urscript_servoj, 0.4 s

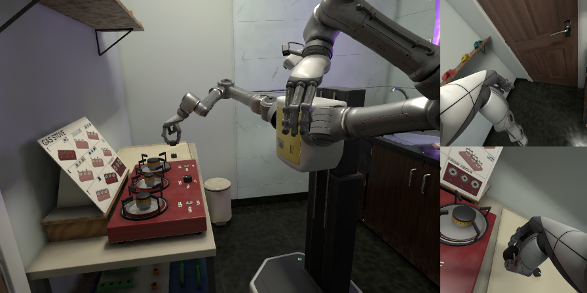R joints 80 90 -81 132 58 -74 90, 587 -371 169, 0 -1 -100, 93 -37 0, 29, tips 15 26 134, 25 70 136, 6 73 136, -11 46 61. L joints 110 120 -62 117 -88 111 -121, 342 480 407, 0 0 -100, -71 -70 0, 104, tips 9 10 133, 25 -112 135, 6 -113 135, -11 -113 131. Torso joints 654. Base. Camera 645 1019 535, -21 -94 -28, -97 23 -4
servoj([1.3961, 1.5745, -1.4140, 2.3037, 1.0131, -1.2836, 1.5663]) # right
rq_move(184) # right
set_thumb([0.015, 0.026, 0.134]) # right
set_index([0.025, 0.070, 0.136]) # right
set_middle([0.006, 0.073, 0.136]) # right
set_ring([-0.011, 0.046, 0.061]) # right
servoj([1.9181, 2.0915, -1.0845, 2.0362, -1.5443, 1.9426, -2.1037]) # left
rq_move(0) # left
set_thumb([0.009, 0.010, 0.133]) # left
set_index([0.025, -0.112, 0.135]) # left
set_middle([0.006, -0.113, 0.135]) # left
set_ring([-0.011, -0.113, 0.131]) # left
set_torso([0.654])
set_base([0.000, 0.000, 0.0000])

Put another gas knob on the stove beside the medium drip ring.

servoj([1.4360, 1.5430, -1.3987, 2.3322, 1.0857, -1.0888, 1.2562]) # right
rq_move(220) # right
set_thumb([0.015, 0.038, 0.131]) # right
set_index([0.025, 0.065, 0.134]) # right
set_middle([0.007, 0.067, 0.133]) # right
set_ring([-0.011, 0.046, 0.060]) # right
servoj([1.9163, 2.0954, -1.0882, 2.0408, -1.5441, 1.9365, -2.1023]) # left
set_torso([0.656])
set_base([0.000, 0.000, -0.0001])
